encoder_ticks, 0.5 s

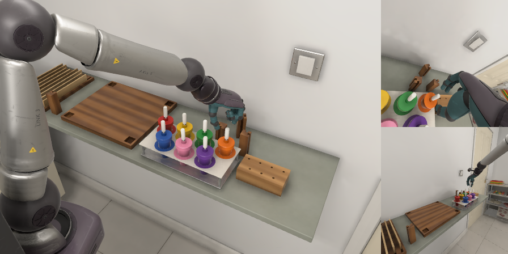R joints 28 16 -16 104 5 19 -1, 457 -346 175, 4 -6 -100, 70 -71 7, 38, tips 15 20 124, 23 73 126, 7 73 125, -10 40 66, -22 39 59. Torso joints 697. Base. Camera -289 -422 762, 76 18 -63, 23 -97 -1
2366,2231,1865,3235,2104,2269,2041,38,15,20,124,23,73,126,7,73,125,-10,40,66,-22,39,59,697,0,0,2048

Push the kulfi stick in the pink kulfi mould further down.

2383,2056,1860,3347,2096,2361,1982,38,15,20,124,23,73,126,7,74,125,-10,40,66,-21,39,59,696,0,0,2048
